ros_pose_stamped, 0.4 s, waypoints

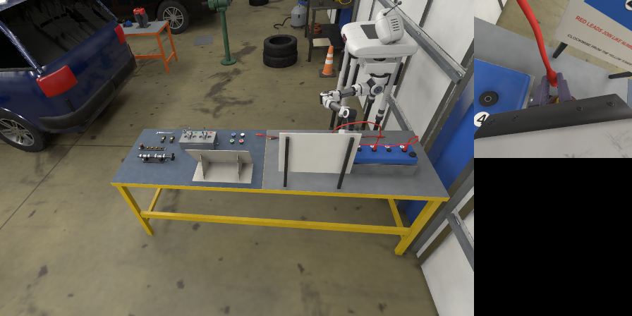R 805 -275 200, 64 -7 -76, 39 -82 41, 16. Base. Camera 2075 -694 1356, -70 -16 -69, -13 99 -10
pose: {position: {x: 0.8051, y: -0.2745, z: 0.2005}, orientation: {x: 0.901, y: 0.264, z: 0.317, w: 0.133}}
gripper: {position: 0.0164}
base: {forward: 0.0000, left: 0.0000, turn_left: 0.000}

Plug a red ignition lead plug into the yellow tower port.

pose: {position: {x: 0.7815, y: -0.2977, z: 0.2076}, orientation: {x: 0.908, y: 0.141, z: 0.388, w: 0.072}}
gripper: {position: 0.0003}
